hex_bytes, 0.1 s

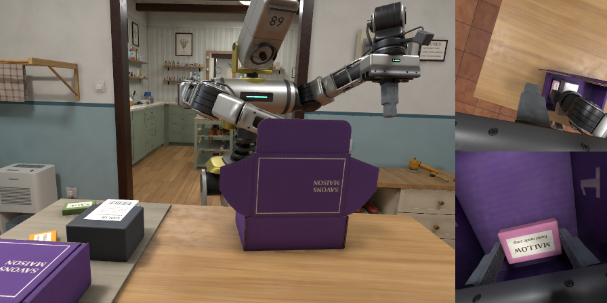R 216 335 702, 0 100 0, -8 0 100, 80. L 358 41 666, 2 97 -26, -100 0 -7, 0. Base. Camera 355, 1 21 98, 100 -3 0

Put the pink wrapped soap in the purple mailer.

8007F88028008008002F9800800800800800800FEC800800800
